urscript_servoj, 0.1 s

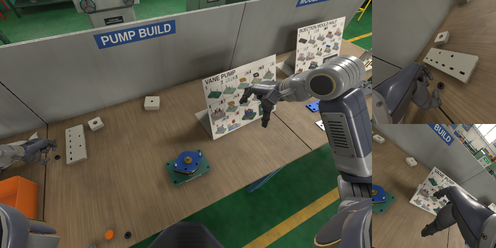R joints 56 56 -53 114 57 -97 10, 463 -219 301, 0 0 -100, 92 39 0, 95, tips 15 -8 124, 23 102 125, 6 102 125, -10 40 66, -21 39 59. L joints 85 60 -86 46 98 -47 -59, 439 599 30, 1 0 -100, -100 9 -1, 17, tips 17 -25 106, 17 -69 108, 6 -44 74, -10 -40 66, -21 -39 60. Torso joints 654. Base. Head 0 53. Camera 107 1 707, 60 0 -80, 0 -100 0
servoj([0.9784, 0.9827, -0.9233, 1.9911, 1.0035, -1.6920, 0.1737]) # right
rq_move(2) # right
set_thumb([0.015, -0.008, 0.124]) # right
set_index([0.023, 0.102, 0.125]) # right
set_middle([0.006, 0.102, 0.125]) # right
set_ring([-0.010, 0.040, 0.066]) # right
set_little([-0.021, 0.039, 0.059]) # right
servoj([1.4879, 1.0434, -1.5096, 0.8037, 1.7187, -0.8230, -1.0260]) # left
rq_move(210) # left
set_thumb([0.017, -0.025, 0.106]) # left
set_index([0.017, -0.069, 0.108]) # left
set_middle([0.006, -0.044, 0.074]) # left
set_ring([-0.010, -0.040, 0.066]) # left
set_little([-0.021, -0.039, 0.060]) # left
set_torso([0.654])
set_base([0.000, 0.000, 0.0000])
set_head([-0.0006, 0.9258])

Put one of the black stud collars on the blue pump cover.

servoj([0.9751, 0.9900, -0.9175, 1.9902, 1.0093, -1.6967, 0.1775]) # right
set_thumb([0.015, -0.008, 0.125]) # right
set_index([0.023, 0.102, 0.126]) # right
set_little([-0.021, 0.039, 0.060]) # right
servoj([1.4591, 1.0244, -1.5299, 0.7599, 1.7383, -0.7878, -1.0553]) # left
rq_move(211) # left
set_little([-0.020, -0.039, 0.060]) # left
set_torso([0.652])
set_base([0.000, 0.000, 0.0001])
